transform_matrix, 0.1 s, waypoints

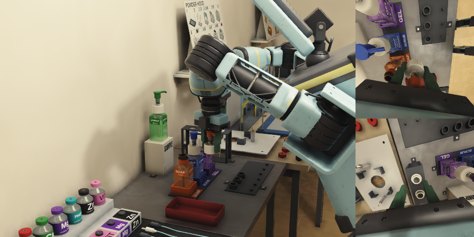R 512 -305 965, -1 0 -100, 1 100 0, 43. L 444 6 948, 0 0 -100, -93 36 0, 43. Base. Camera -62 1424 1491, 39 -88 -28, -92 -40 -2
right matrix: -1.000 0.006 -0.006 0.512 0.006 1.000 0.001 -0.305 0.006 0.001 -1.000 0.965; gripper: 0.043
left matrix: -0.357 -0.934 0.003 0.444 -0.934 0.357 -0.003 0.006 0.002 -0.004 -1.000 0.948; gripper: 0.043
base: 0.000 0.000 0.000

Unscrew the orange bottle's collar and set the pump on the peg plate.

right matrix: -1.000 0.000 -0.001 0.512 0.000 1.000 0.000 -0.305 0.001 0.000 -1.000 0.964
left matrix: -0.627 -0.779 -0.001 0.397 -0.779 0.627 -0.004 -0.031 0.004 -0.001 -1.000 0.913; gripper: 0.032
base: 0.000 0.001 0.000
